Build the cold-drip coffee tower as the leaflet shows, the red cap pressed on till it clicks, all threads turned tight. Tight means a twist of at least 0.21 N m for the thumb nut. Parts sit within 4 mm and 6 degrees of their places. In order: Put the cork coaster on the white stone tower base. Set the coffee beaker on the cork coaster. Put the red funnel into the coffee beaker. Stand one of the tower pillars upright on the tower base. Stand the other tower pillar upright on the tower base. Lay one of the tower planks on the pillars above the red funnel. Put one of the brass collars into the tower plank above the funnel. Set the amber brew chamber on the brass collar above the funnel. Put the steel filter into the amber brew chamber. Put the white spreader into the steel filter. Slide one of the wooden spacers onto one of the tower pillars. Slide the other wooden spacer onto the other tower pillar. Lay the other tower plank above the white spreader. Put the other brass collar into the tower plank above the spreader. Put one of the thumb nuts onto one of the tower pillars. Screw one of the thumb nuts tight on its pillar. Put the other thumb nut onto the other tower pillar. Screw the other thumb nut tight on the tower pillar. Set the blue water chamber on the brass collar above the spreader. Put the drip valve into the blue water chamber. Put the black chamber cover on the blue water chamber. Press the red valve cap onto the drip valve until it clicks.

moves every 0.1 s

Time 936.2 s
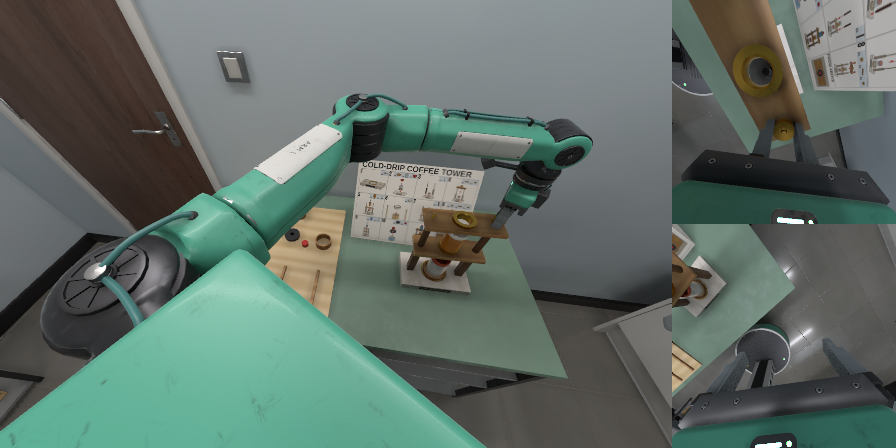C549 R628584266500600500578500438110e648540176 L604612346500600500571500571028e509552353 E538549

L498499500501556499500e503502499
L499499500501556499500
L499499500501553499500e504500498
L499499500500541500500
L498499500500527499500
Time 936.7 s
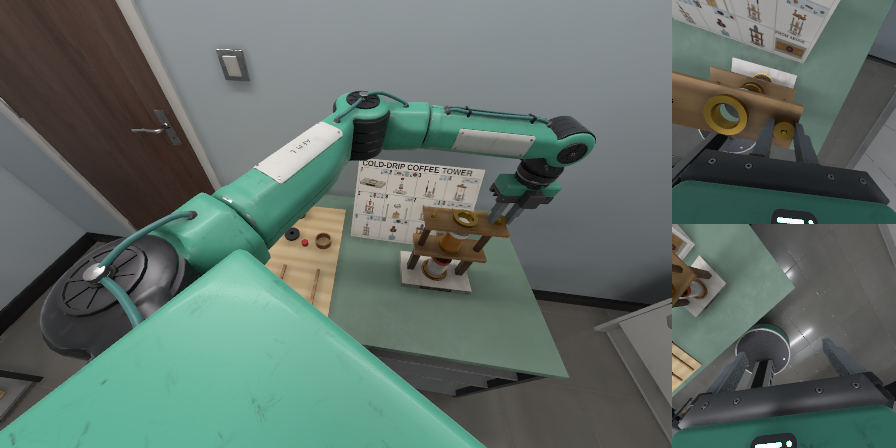C549 R628583266500600500578500438110e648539176 L604610346500600500600500490028e510551353 E538549

L498499500500520499500
L498499500500519499500
L499499500501519500500
L499499499501521500500
L498499499500533500500e501501499
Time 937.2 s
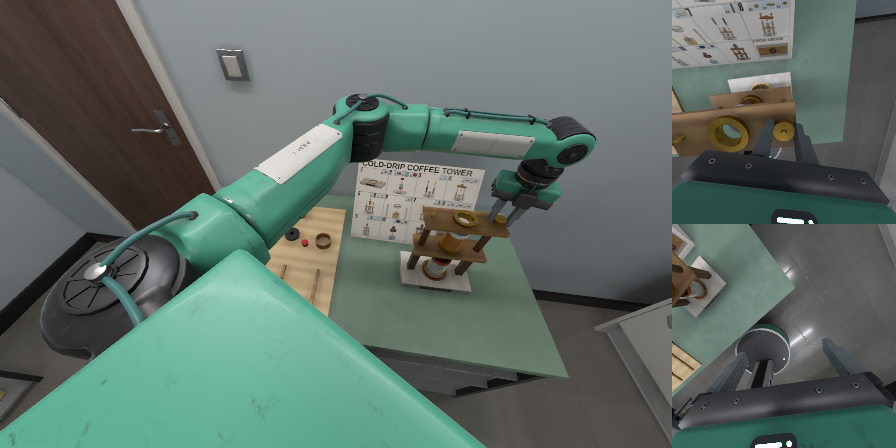C549 R628583266500600500578500438110e648539176 L604610346500600500591500458028e510552353 E538549

Re501500502 L498499500500547499500
L498499500500555499500e502502499
L498499500500556500500
L499499500501556500500e502499498
L498499500501553500500
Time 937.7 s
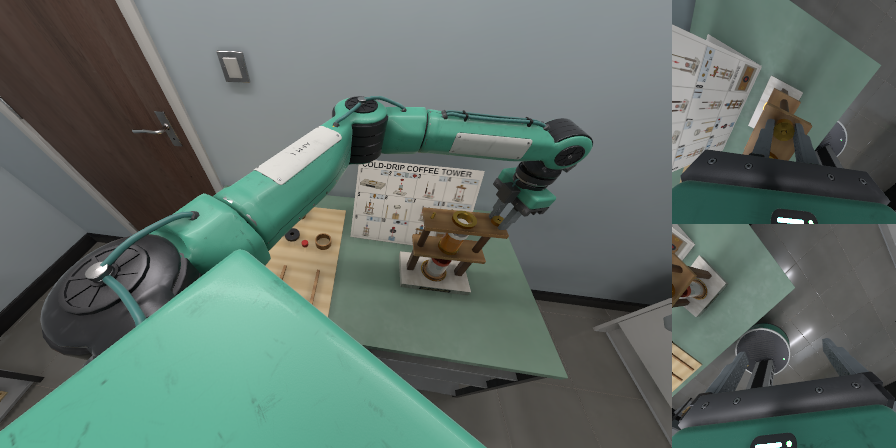C549 R628584266499600500578500438110e648540176 L604611346500600500507500400028e509553354 E538549

L498499500501540500500
L498499500501527500500
L498499500500520500500
L498499501500519500500
L497499500501519500500
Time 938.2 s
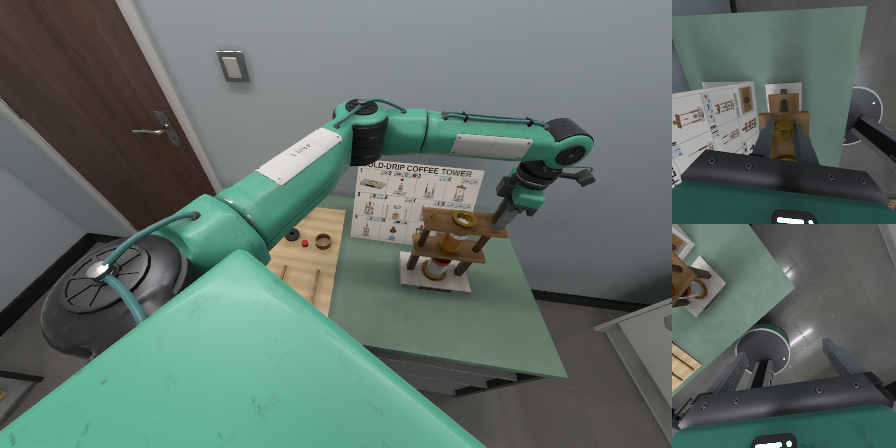C549 R628584266500600500578500438110e648540176 L604611346500600499460499408028e509554353 E538549

L497499500501519499500e500498500
Re501501501 L497499500501518499500
L498499500500499500500
hold
hold
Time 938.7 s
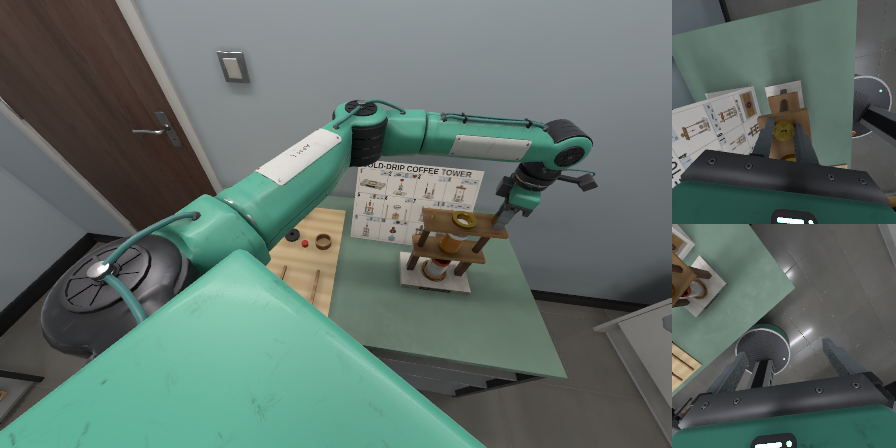C549 R628585266500600500578500438110e648541176 L604612346500600500451500413028e509555353 E538549

hold
hold
L498499499500506500500
L498499499500513500500
L498499500500516500500
L498499500500516500500
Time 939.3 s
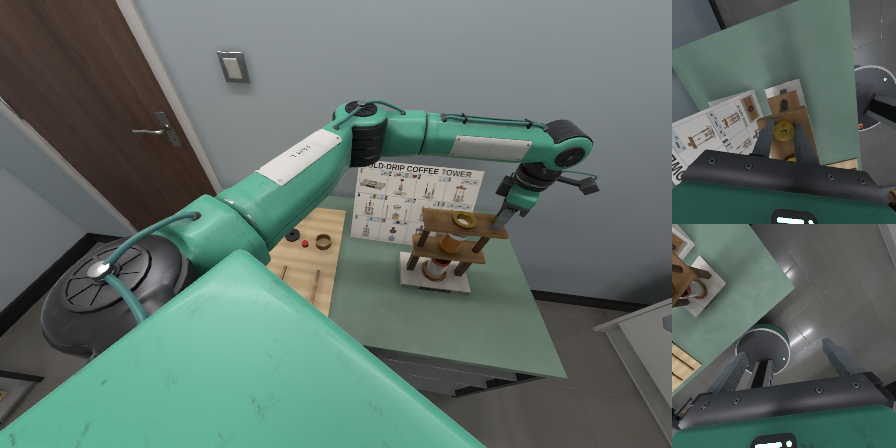C549 R628585266500600500578500438110e648541176 L604612346500600500439500420028e509555353 E538549

L498499500500510500500
hold
L497499500500502500500
hold
hold
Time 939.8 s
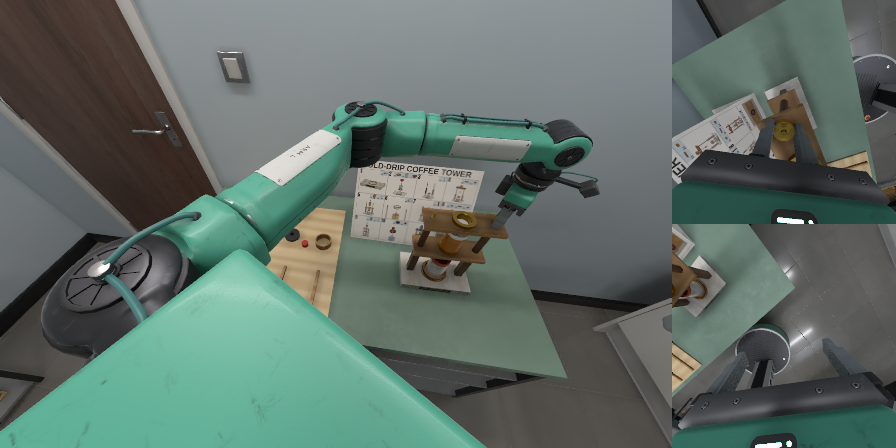C549 R628585266499600500578500438110e648541176 L604612346500600500433500426028e509555354 E538549

L498499500500498500500
L498499500500496500515
hold
hold
hold
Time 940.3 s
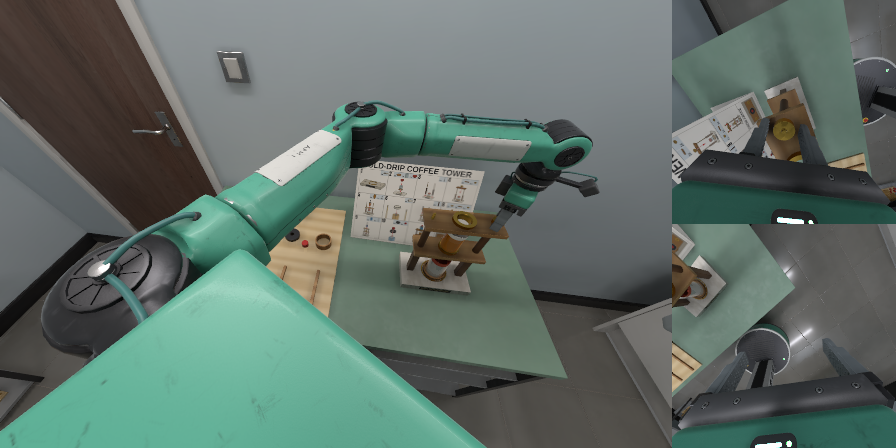C549 R628584266500600500578500438110e648541176 L604612346500600500435500424043e509555353 E538549

L498497499
L498488499
L498479500e502488498
Re500498502 L494479501
L487484503500499499503
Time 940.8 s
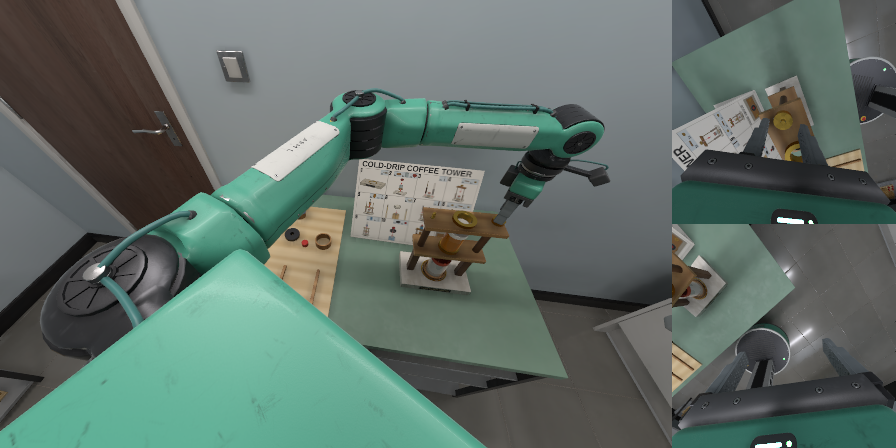C549 R628584266499600500578500438110e648541176 L602605346500600500435500424044e508551354 E538549

L474490506500497499500
L462496509500497500500
L452496512500496500500
L448495513500496500503
L446495513500496501500e453497518
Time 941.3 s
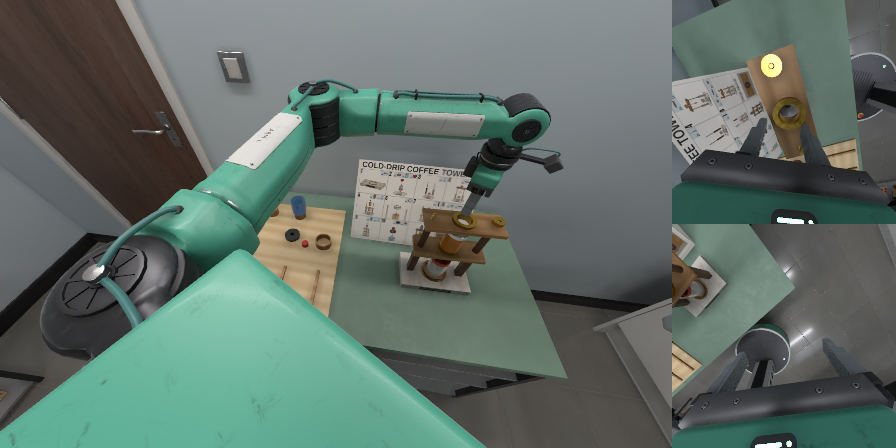C549 R628585266499600500578500438110e648540175 L584602352501600500440501420049e489550364 E538549

L446496513500496501503
L447499513499496500500
L447504513499496500500
L449511513500496501500
L450518513500496501500e455507504
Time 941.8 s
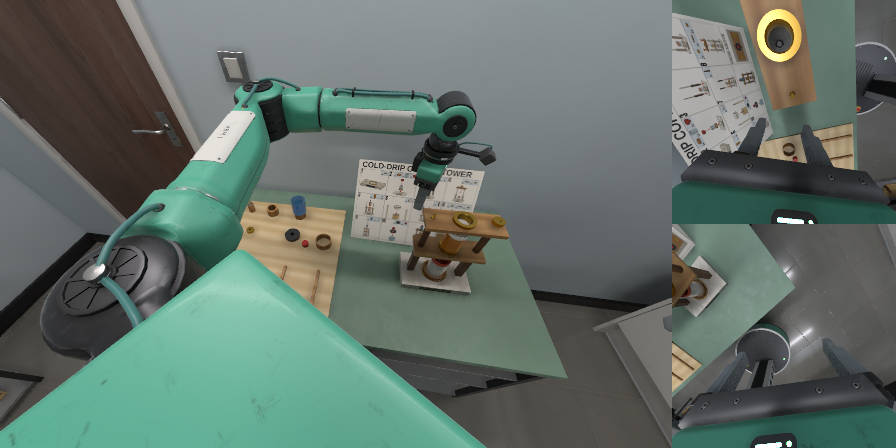C549 R628584266500600500578500438110e648540175 L554605360501600500447501415052e462551370 E538549

L451521513500496501500
L452521512500496500500
L452521512499496500500
L452522512499496500500
L452522512500496501500e455508492
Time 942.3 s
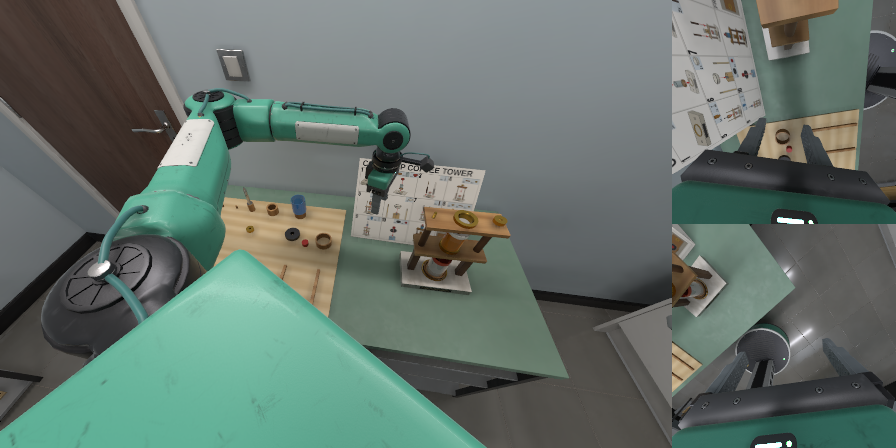C549 R628583266500600500578500438110e648540175 L528616367501600500454500411052e436556370 E538549

L452522512500496501500e455505490
L452521512500496500500e458503488
L453521511500496500500
L453520512500496500500
L453521512500496500500
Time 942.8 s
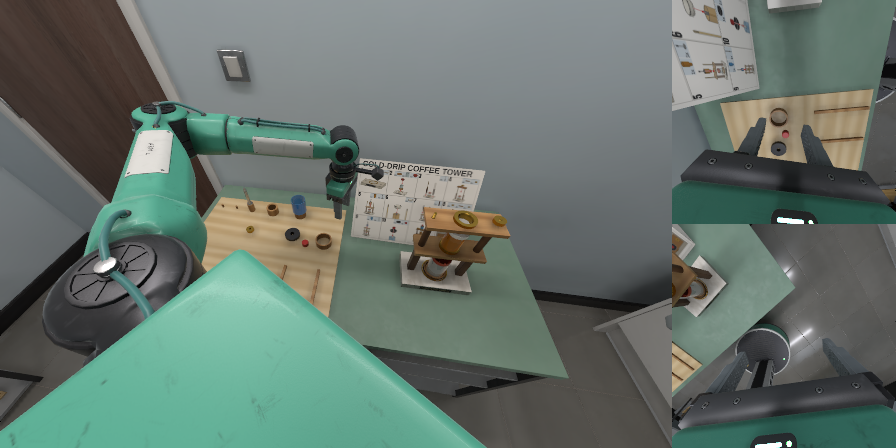C549 R628584266500600500578500438110e649540176 L503628374500600500460500408052e412559362 E538549

L453521512500496500500
L453521512500496500500
L453521512501496500500
L453521512501496501500e471498480
L453521512500496501500e474496481
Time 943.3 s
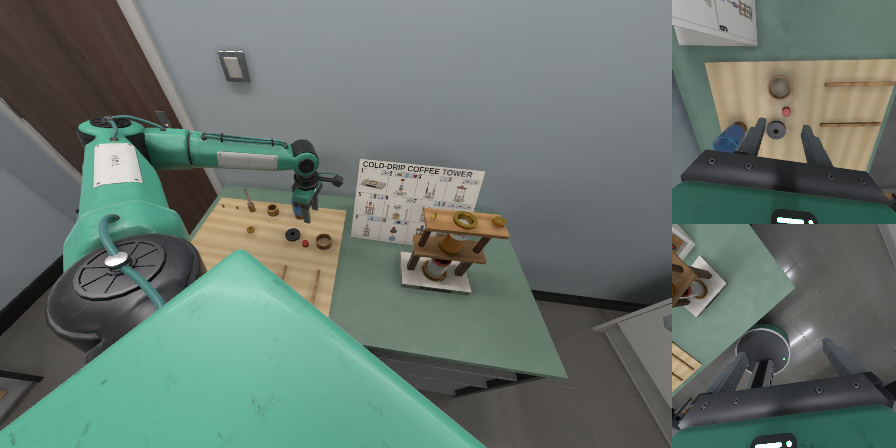C549 R628584266500600500578500438110e649541176 L478641381500600500467500406052e393561351 E538549

L453521512500496500500
L453521512500496500500
L454520512500496500500
L453521513501496500500
L453521512501496500500
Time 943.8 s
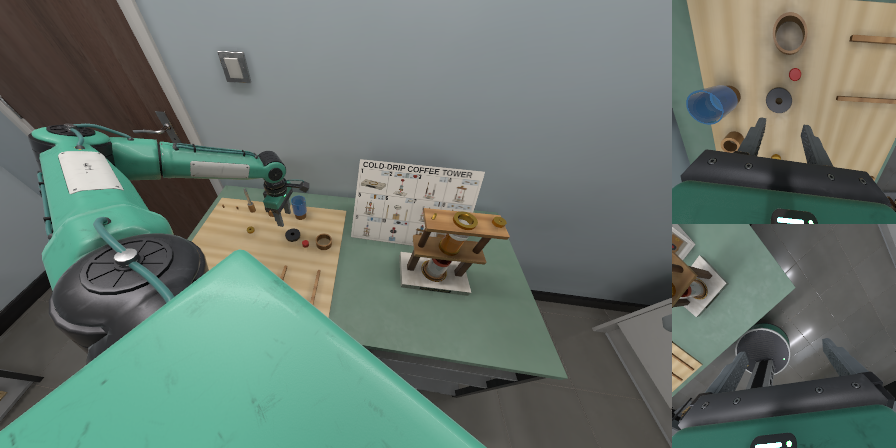C549 R628584266500600500578500438110e649540176 L452653388500600500474500403052e382560340 E538549

L453520512500496500500
L453521512500496500500
L454521512501496500500
L453521512501496500500
L454520512500496500500
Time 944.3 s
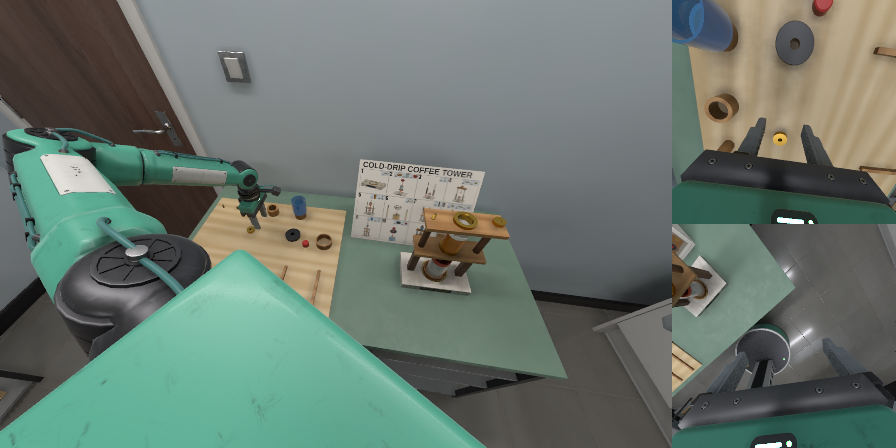C549 R629584266500600500578500438110e649540176 L427665395501600500481500402052e376558335 E538549

L456519511500496501500
L467514508501497501500
L477509506501498500500
L489503502
L497500500
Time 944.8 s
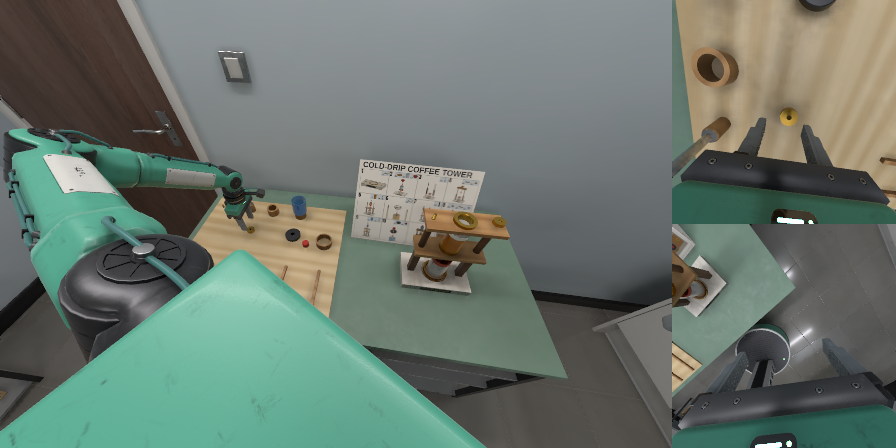C549 R629584266500600500578500438110e649540176 L414671399501600500485500401052e376558334 E538549

hold
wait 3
L501498499
L502498498
hold
hold
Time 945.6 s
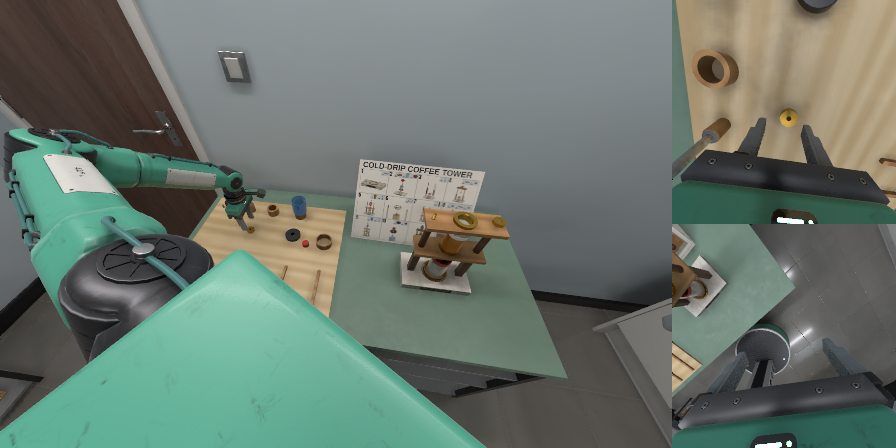C549 R629584266500600499578500438110e649540176 L414671399500600500485500401052e376558334 E538549

hold
L501507495500499500500
L501515492
L501519494
L500518497
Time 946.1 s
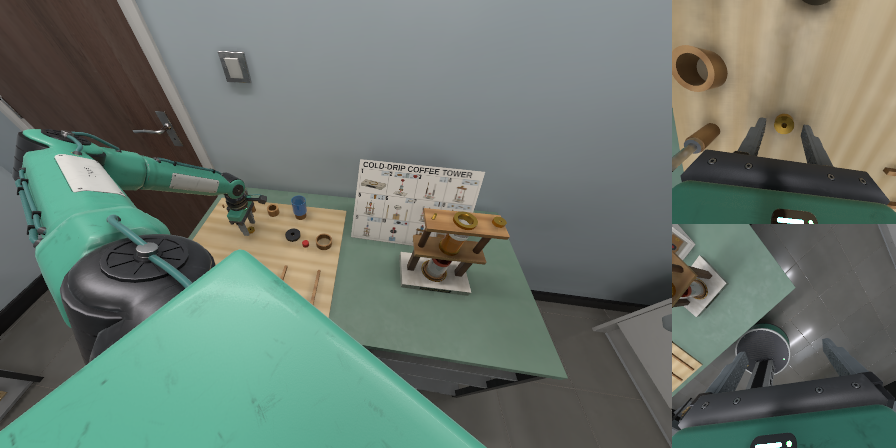C549 R629584266500600500578500438110e649540176 L414678397500600500486500401052e378560336 E538549

L500511499500500501500
hold
hold
hold
L500498499500500500472
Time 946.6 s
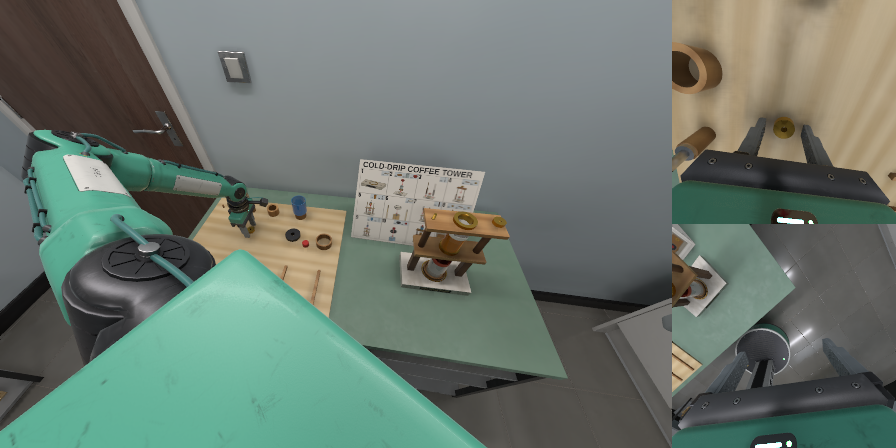C549 R629584266500600500578500438110e649540176 L414680397500600500486500401049e379561337 E538549

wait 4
L500499499500500500495
hold
hold
L501489499
L503479498500499500500
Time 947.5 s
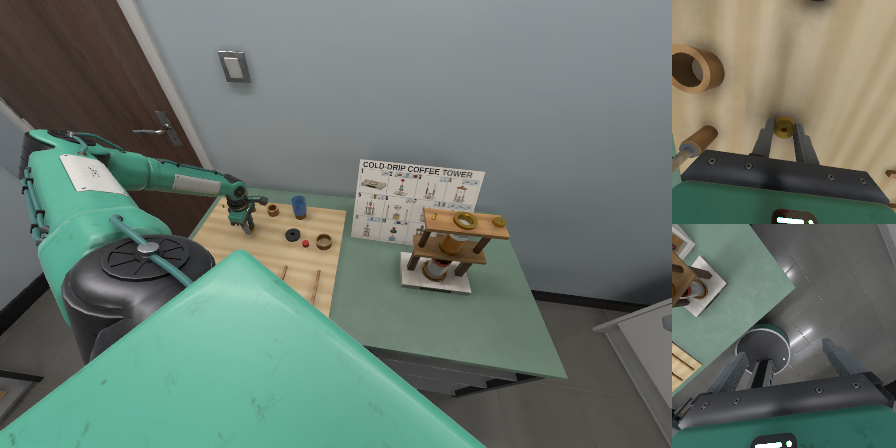C549 R629584266500600499578500438110e649540176 L415677397499600500486500401029e378560337 E538549

L510470496500496499500
L519467493500493500500
L531469491500490500500
L541474488500486500500
L545478486500484500500
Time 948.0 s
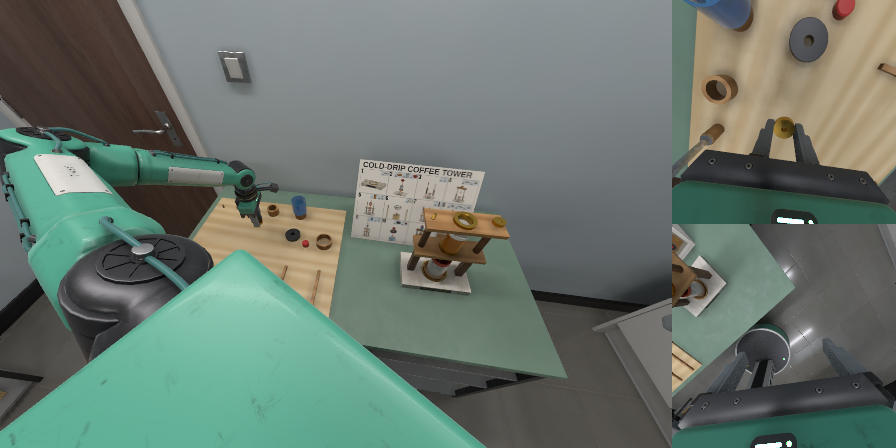C549 R629584266500600499578500438110e649540176 L430662393500600500505500400029e375557333 E538549

L547478486500484500500
L548477486499484500500
L546477485499484500500
L546477485500484499500
L546477486500484499500e516503518
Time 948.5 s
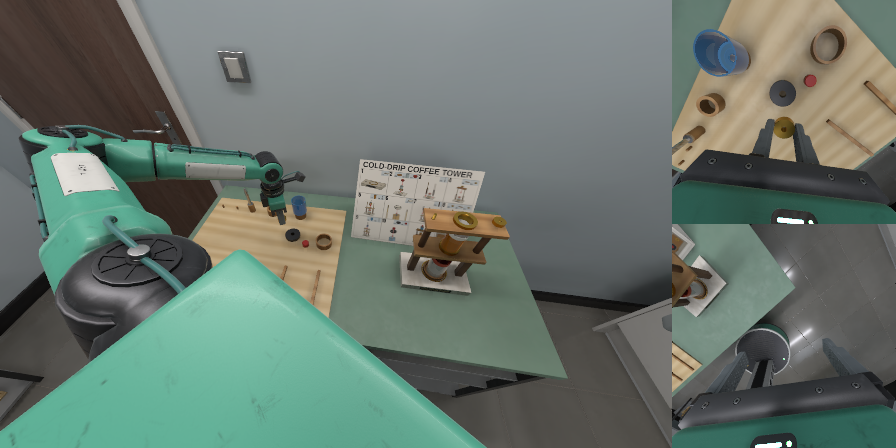C549 R629585266500600499578500438110e649540176 L455651386500600500534500406029e380559339 E538549

L546478486499483500500e519503521
L547478487499483500500e523503522
L547478486500484500500e524503522
L546477486500484500500
L545477486500483500500
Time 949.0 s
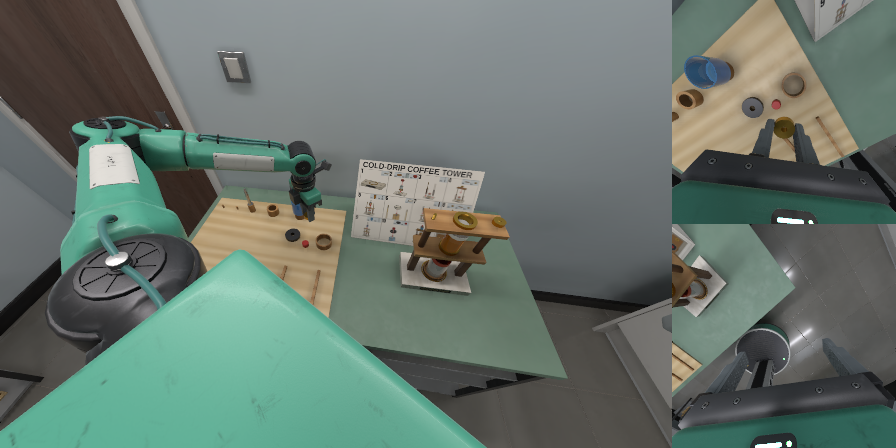C549 R628585266500600499578500438110e649540176 L480639379499600500561500421029e391561349 E538549

L546477486499483500500
L547477486500484500500
L546478487500484500500e537499522
L547477486500483499500e539496521
L545478486500484500500e540497519
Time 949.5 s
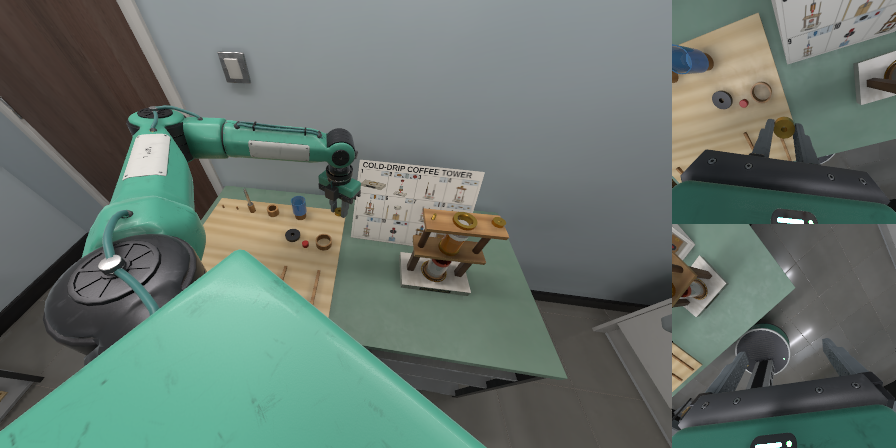C549 R628585266500600499578500438110e649540176 L505627372500600500582500443029e410561361 E538549

L545478487500484500500e543496518
L547478487499483500500e547493517
L547477487500483500500
L547476486500484499500
L545478486500484499500
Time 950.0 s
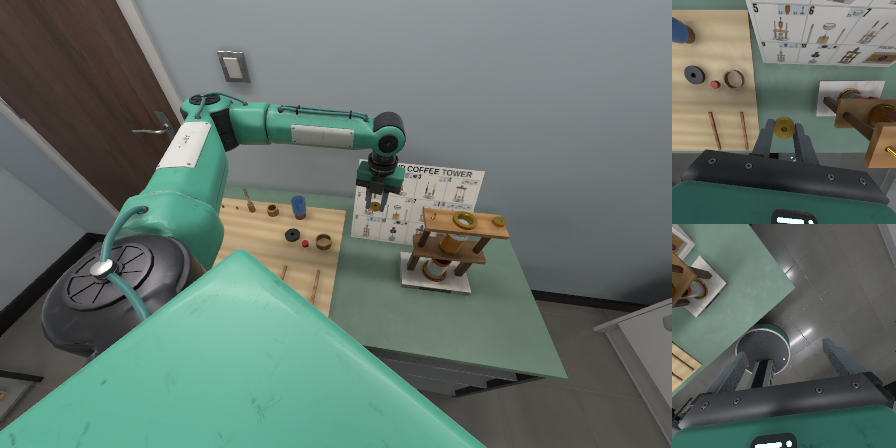C549 R628584266500600500578500438110e648540175 L531615364500600499596500471029e434557369 E538549

L545478487500484500500
L546477487500483500500
L546478487500483500500
L545481487500484499500e550489498
Re500499503 L544483487500485499500
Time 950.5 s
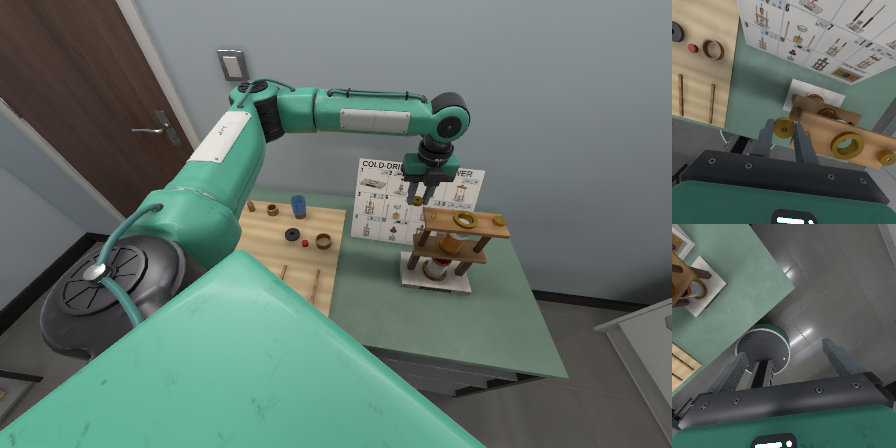C549 R628583266500600500578500438110e648540175 L556603357500600499600500502029e460551371 E538549

L534489490501488499500
L522494493501492500500
L509499497500496500500
hold
hold
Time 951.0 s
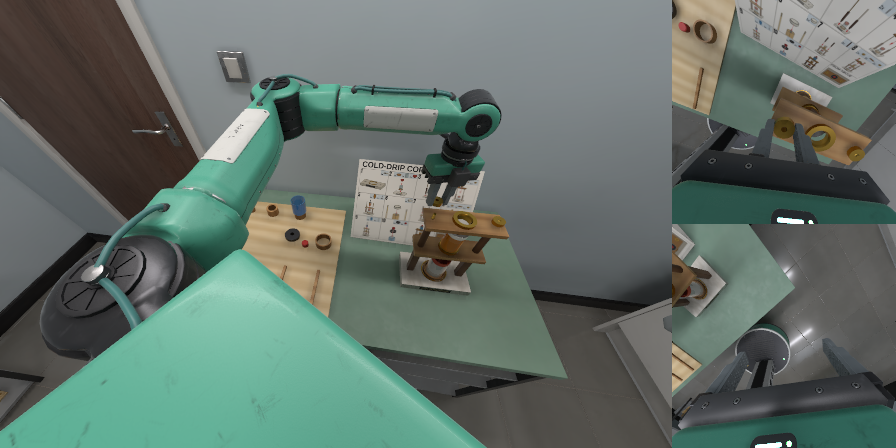C549 R628584266500600500578500438110e648540175 L564602355500600500599500512029e471550369 E538549

L498500499
hold
hold
L499499500
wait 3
L498499499
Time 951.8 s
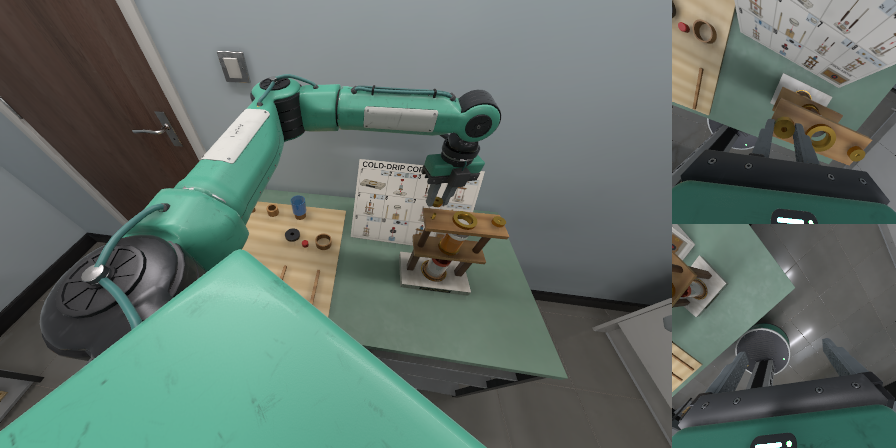C549 R628584266500600500578500438110e648540175 L564602355500600500599500512029e471550369 E538549

L497500500
L497500500
hold
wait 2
L499500498
L499501496500499500500
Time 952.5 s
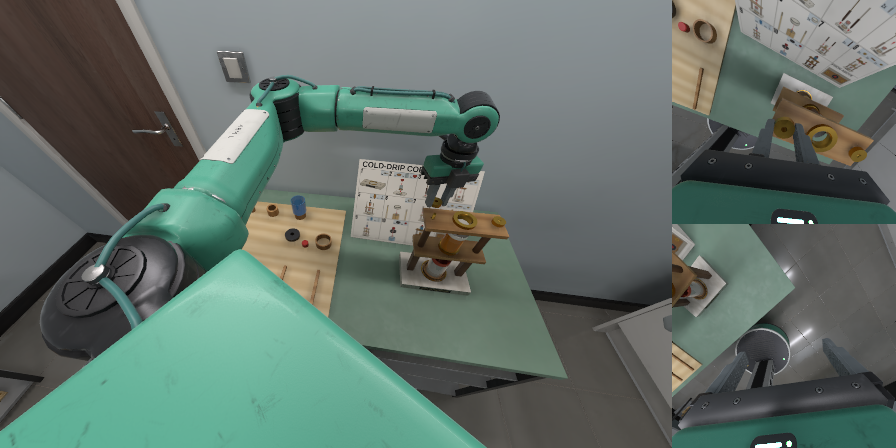C549 R628584266500600500578500438110e648540175 L564603355500600500599500512029e470550369 E538549

L500502495
L500502495
L500502494
L500502494
L500502495
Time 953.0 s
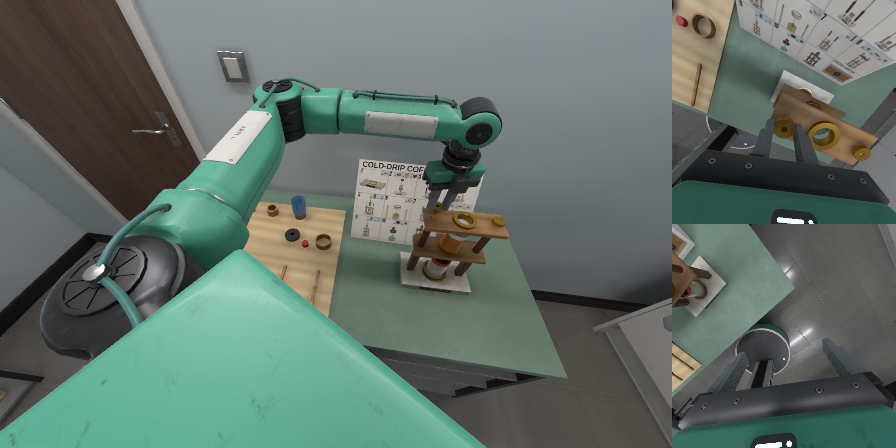C549 R628584266500600500578500438110e648540175 L565604352500600500599500513029e472551369 E538549

L499503497
L499504498
L499505499
L499505500
L498505500
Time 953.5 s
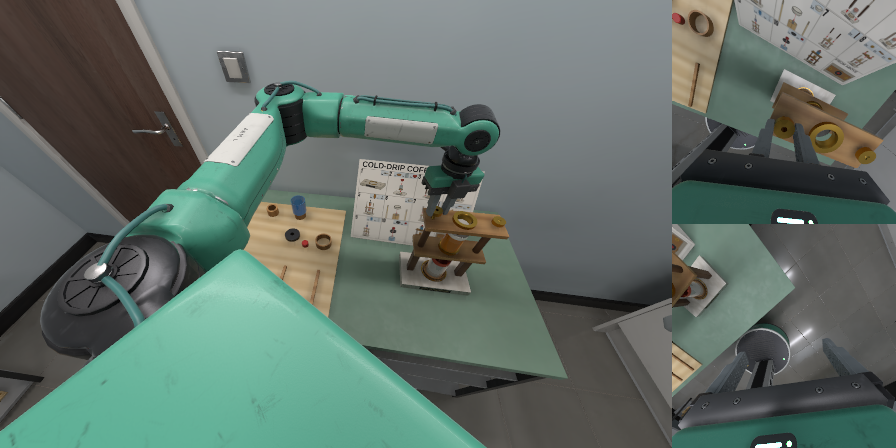C549 R628584266500600500578500438110e648540175 L565607351500600500599500513029e472552369 E538549

L498504500
L498504500
L499505499
L499505499
L499505500
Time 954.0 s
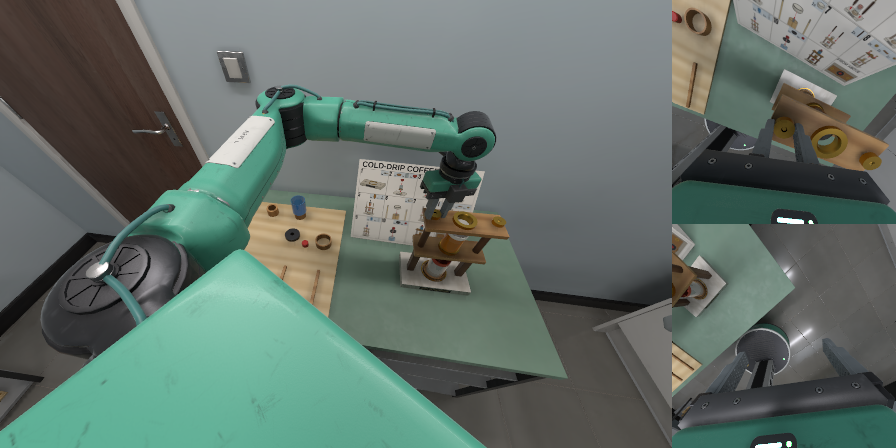C549 R628584266500600500578500438110e648540175 L565610351500600500599500513029e472554369 E538549

L499504500
L499499499
hold
L499499500
hold
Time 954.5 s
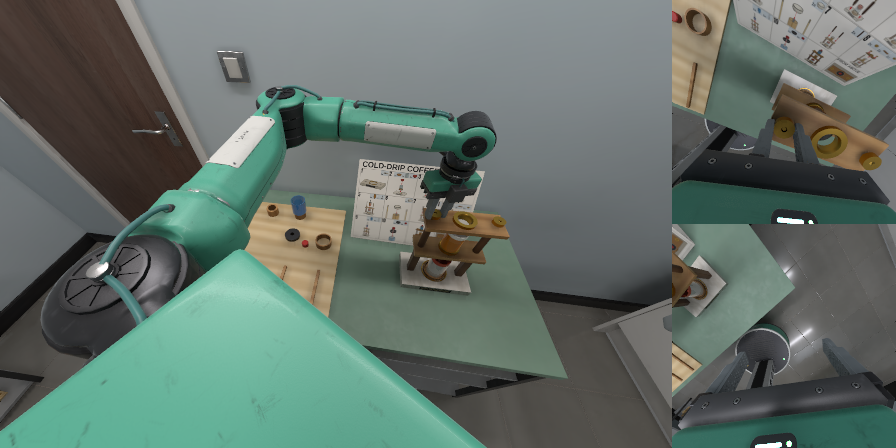C549 R628584266500600500578500438110e648540175 L565610351500600500599500513029e472554369 E538549

hold
hold
L499499500500522499490
L499500500500545499500
L499500500500554499500e500502500
L499500499500552499500
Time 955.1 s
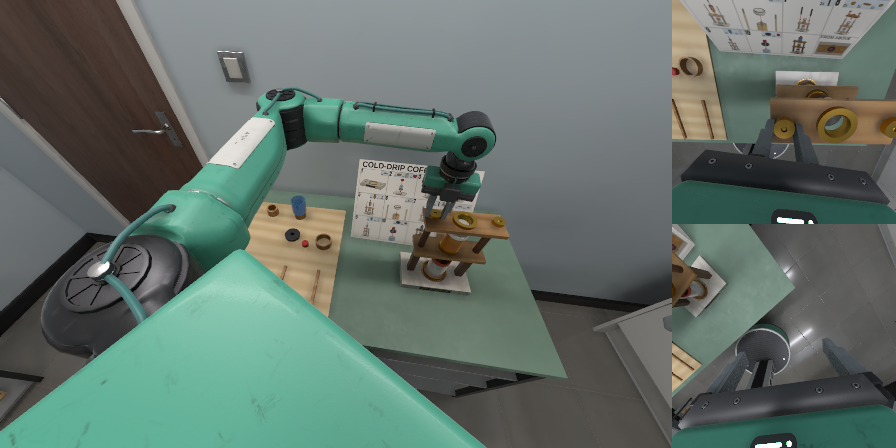C549 R628584266500600500578500438110e648540175 L565610352499600500592500461028e472555369 E538549

L499500499500539499500
L500500499500526499500
L500500499500520499500
L500500499500518499500e499500500
L500500499500518499500
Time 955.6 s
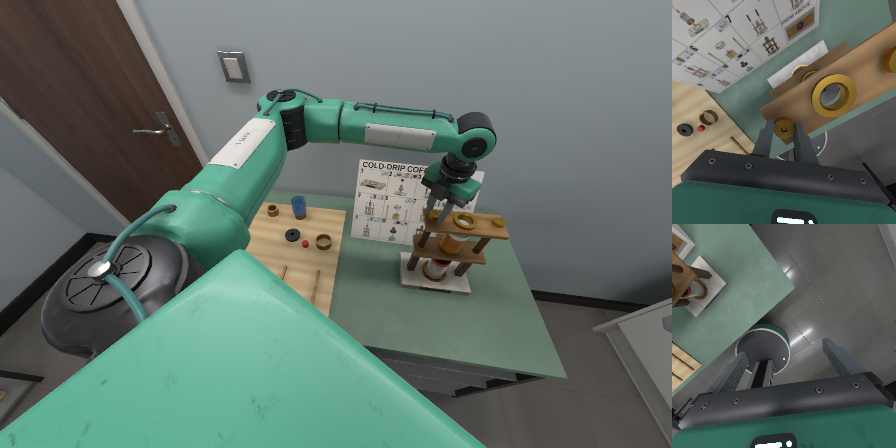C549 R628585266500600500578500438110e648540175 L565610352499600500560501420028e472555369 E538549

L500500499499520499500
L500500499499533499500
L500500499499546498500e499499500
L500500499500553498500
L499500499500555499500
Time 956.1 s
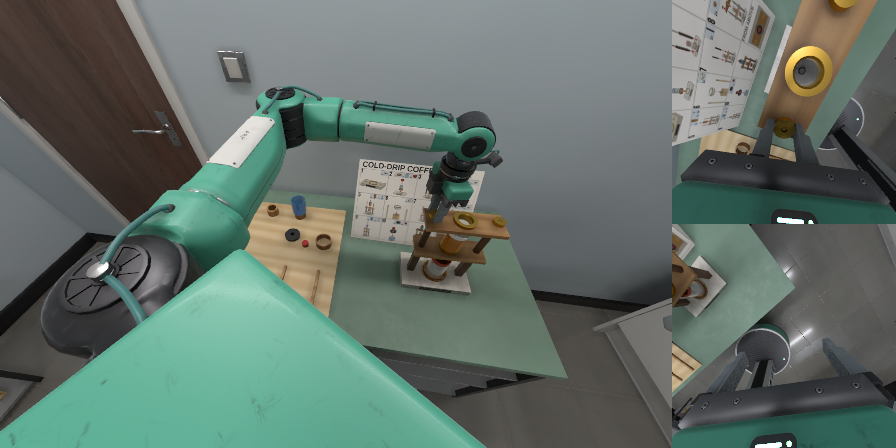C549 R628584266500600500578500438110e648540175 L565610352500600500496500400028e472554369 E538549

L499500499500555499500
L500500499500554499500e500502500
L500500499500555499500
L500500499500554499500
L499500499500554499500e501502501
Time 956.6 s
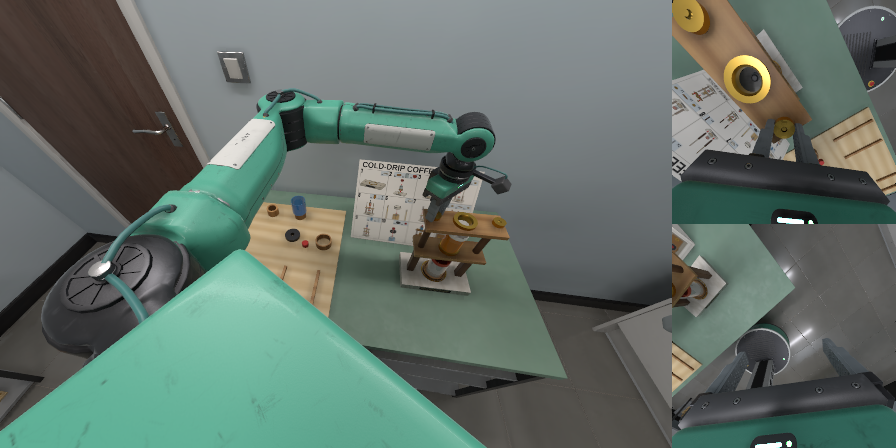C549 R628585266500600500578500438110e648540175 L565610352500600500414500450028e472556369 E538549

L499500499500555499500
L499500499500554499500e501501501
L499500499500555499500
L499500499500555499500e501501501
L499500499500552499500
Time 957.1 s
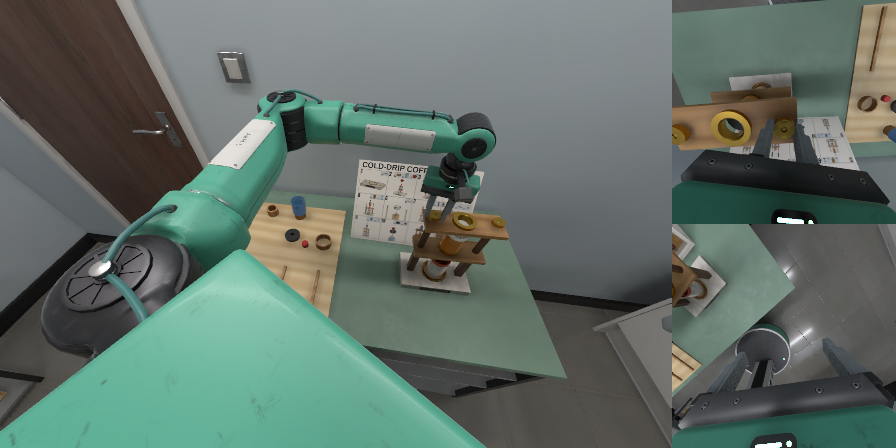C549 R628585266500600500578500438110e648540175 L565611351499600500412499547028e472556369 E538549

L499500500500539499500
L499500500499526499500
L498500500499520499500e499500501
L498500499499518499500
L498500499499518499500
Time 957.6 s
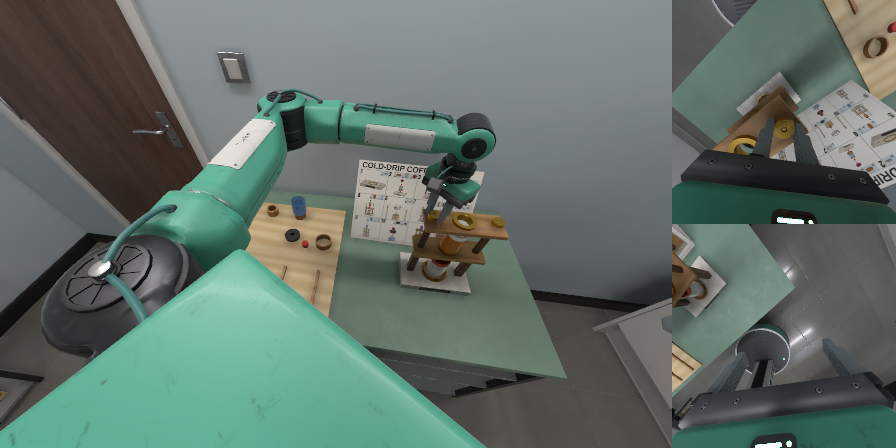C549 R628585266500600500578500438110e648540175 L565611352499600500448500585028e472556369 E538549

L498500499500520499500
L498500499500533499500
L498500499499542499510e501501500
L498500500499531499500
hold
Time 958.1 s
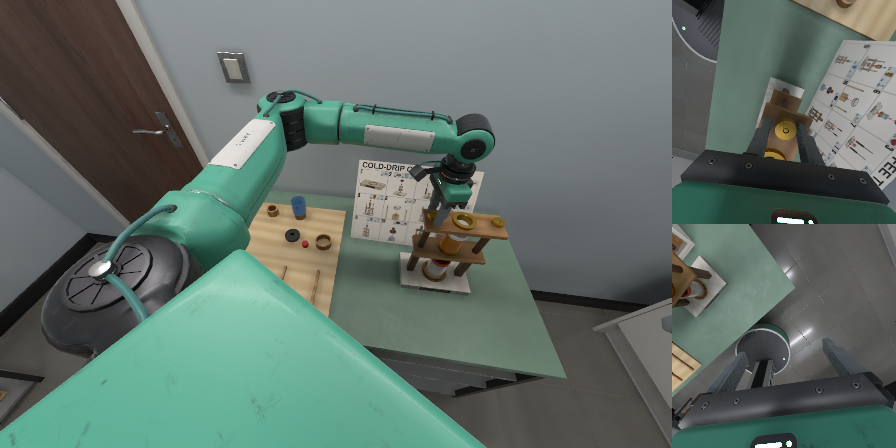C549 R628585266500600500578500438110e648540175 L565611351500600500500500600038e472556369 E538549

hold
L499499499500496500500
L499499499500477500500
L499499500500456500500
L499499500500446500500e502499500
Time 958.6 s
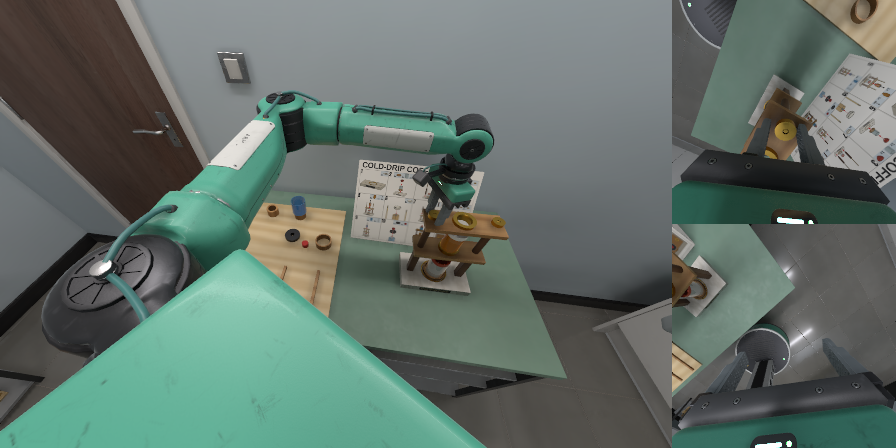C549 R628585266500600500578500438110e648540175 L565611351500600500468500595038e472557369 E538549

L499499500500445500500
L499499499499444500500
L499499499499444501500e502500500
L499499500500444501500
L499499500500444501500
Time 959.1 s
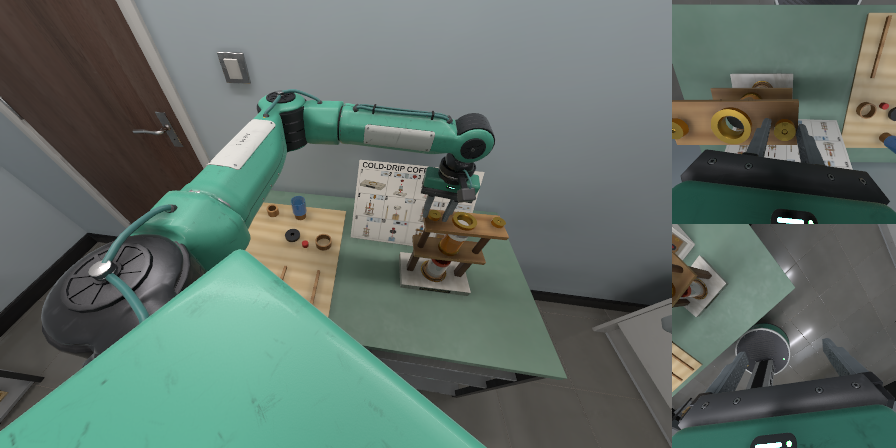C549 R628585266500600500578500438110e648540175 L565611351500600500402500521038e472556369 E538549

L498500499500444500500e501500500
L498499500500443500500
L498499500500444500500
Re500501502 L499500500499444500500e502499500
L499499500499445500500
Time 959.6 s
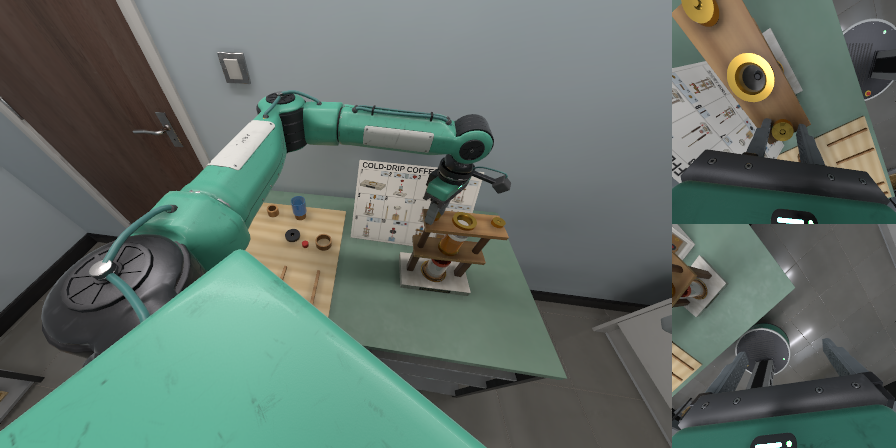C549 R628585266500600500578500438110e648540175 L565611351500600500433500426038e472556369 E538549

L499498500500444501500
L498499499500444501500
L498500499499444500500e501500500
L498500500499444500500
L499499500500444501500
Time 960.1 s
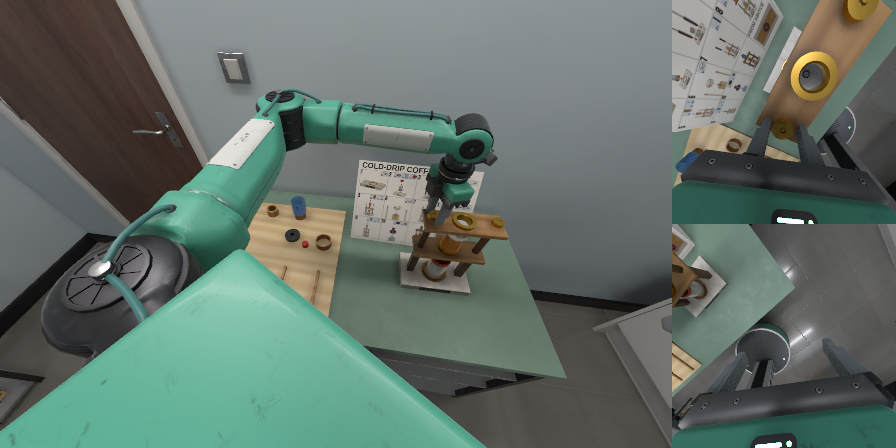C549 R628585266500600500578500438110e648540175 L565611352500600500529499404038e472556369 E538549

Re500501502 L499500499500444501500e503500499
L499499499500443500500
L498498500500444500500
L498498500499444500500e500500500
Re501503503 L499500500499444500500
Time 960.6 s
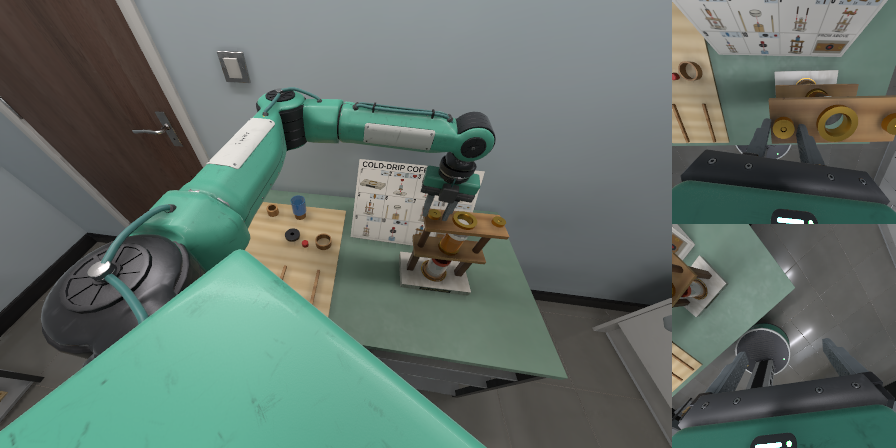C549 R628585266500600500578500438110e648539175 L565611351500600500597500477038e472555369 E538549

L499500500500444500500
L499500499500444501500e501500500
L499498499500444500500
L498499499500444500500e502498499
L498500499499447500500
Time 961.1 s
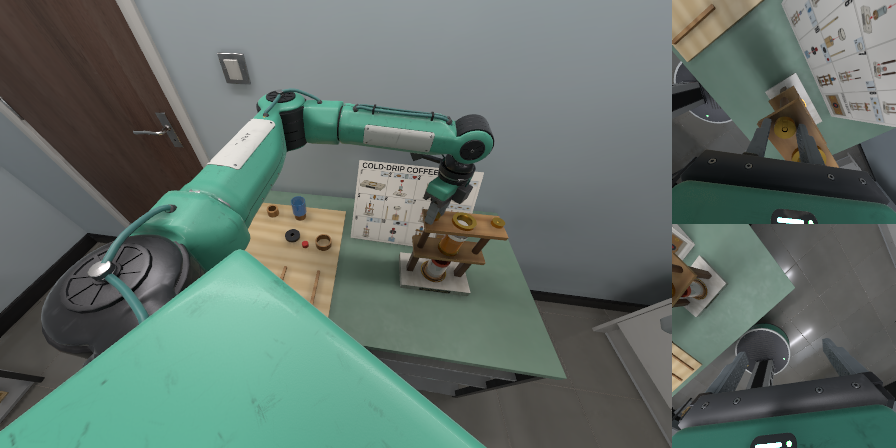C549 R628585266500600500578500438110e648540175 L565611351500600500569500572038e472555369 E538549

L499499500500467500500
L499498500500488500500
hold
hold
L499499500500501500462
